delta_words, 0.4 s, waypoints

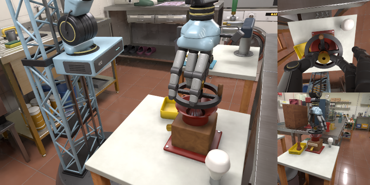R 148 287 542, 1 100 0, -60 0 -80, 29, tips 0 -27 176, 30 95 176, 0 25 178, -30 95 176. Camera 1357, -4 50 87, 100 8 0

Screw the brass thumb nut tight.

R up 1 cw 43 close 15t500514495i500501500m500479493r500500501
